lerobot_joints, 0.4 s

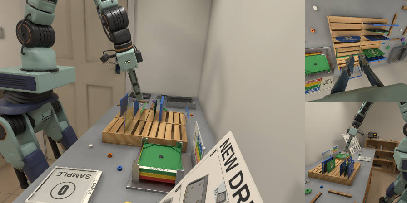R joints 13 23 -7 120 42 37 -70, 488 -52 989, 25 29 -92, -31 93 21, 17. Torso joints 411. Base. Camera 628 -742 1178, -11 95 -29, 99 14 7
{"j1.pos": 13.3, "j2.pos": 22.8, "j3.pos": -6.7, "j4.pos": 119.8, "j5.pos": 42.2, "j6.pos": 36.7, "j7.pos": -69.6, "grip.pos": 12, "t1.pos": 410.8, "forward.pos": 0.0, "left.pos": 0.0, "turn_left.pos": 0.0}

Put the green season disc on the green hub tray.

{"j1.pos": 0.7, "j2.pos": 20.4, "j3.pos": -3.4, "j4.pos": 121.0, "j5.pos": 22.3, "j6.pos": 38.4, "j7.pos": -73.4, "grip.pos": 12, "t1.pos": 410.8, "forward.pos": 0.0, "left.pos": -0.1, "turn_left.pos": 0.0}
